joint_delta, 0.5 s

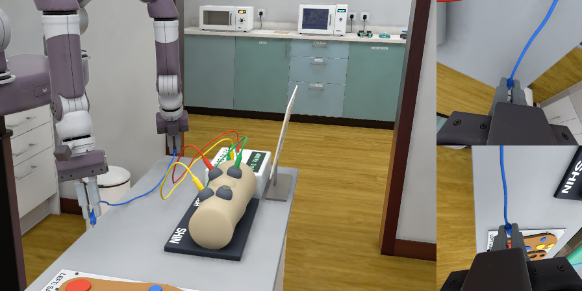R joints 12 10 77 91 -150 17 29, 346 -281 876, 25 -20 -95, 92 35 17, 11. L joints 2 38 50 89 -80 18 7, 361 266 842, -2 30 -95, -95 -31 -8, 11. Torso joints 804. Base. Camera 781 -1132 1323, -19 93 -31, 98 20 2

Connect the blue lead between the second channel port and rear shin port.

R509500342522653297508489 L573413491556547381538489 T501 B500500500
